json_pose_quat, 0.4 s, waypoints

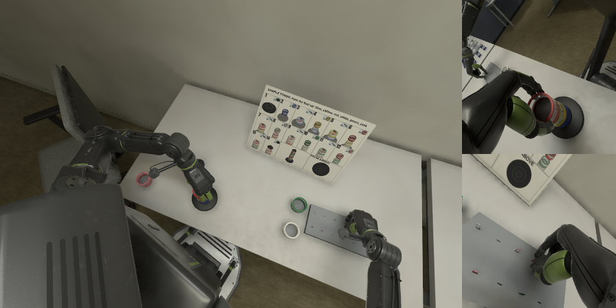R 513 -425 37, 1 1 -100, 97 25 1, 3, tips 15 33 123, 16 59 124, 6 43 74, -10 40 66, -22 39 59. L 264 91 124, 0 0 -100, 24 97 0, 50, tips 16 -10 124, 24 -74 125, 7 -75 125, -10 -43 56, -22 -42 51. Base. Camera 161 -123 877, 35 26 -90, 59 -81 0
{"right": {"position": [0.513, -0.425, 0.037], "rotation": [0.000, -0.611, -0.791, -0.005], "gripper": 0.003, "thumb": [0.015, 0.033, 0.123], "index": [0.016, 0.059, 0.124], "middle": [0.006, 0.043, 0.074], "ring": [-0.010, 0.040, 0.066], "little": [-0.022, 0.039, 0.059]}, "left": {"position": [0.264, 0.091, 0.124], "rotation": [0.001, 0.119, 0.993, 0.001], "gripper": 0.050, "thumb": [0.016, -0.010, 0.124], "index": [0.024, -0.074, 0.125], "middle": [0.007, -0.075, 0.125], "ring": [-0.010, -0.043, 0.056], "little": [-0.022, -0.042, 0.051]}, "base": [0.000, 0.000, 0.000]}

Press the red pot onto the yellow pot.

{"right": {"gripper": 0.006, "thumb": [0.015, 0.031, 0.125], "index": [0.016, 0.063, 0.126], "middle": [0.007, 0.043, 0.074], "ring": [-0.010, 0.040, 0.067], "little": [-0.020, 0.039, 0.059]}, "left": {"position": [0.265, 0.090, 0.114], "rotation": [0.000, 0.118, 0.993, 0.003], "gripper": 0.035, "thumb": [0.018, -0.043, 0.118], "index": [0.022, -0.058, 0.121], "middle": [0.006, -0.061, 0.121], "little": [-0.021, -0.042, 0.051]}, "base": [0.000, 0.000, -0.001]}
